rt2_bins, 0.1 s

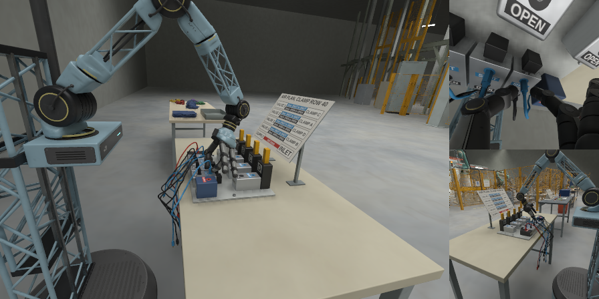R 571 -33 950, -44 -28 -85, 44 -90 6, 22, tips 0 -24 175, 30 120 161, 0 22 178, -30 118 163. Base. Camera 417 -839 1309, 24 92 -32, 97 -23 5

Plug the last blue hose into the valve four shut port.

0 131 131 138 128 128 128 204 128 128 128 128 129 127 128 127 128 128 128 128 128 128 128
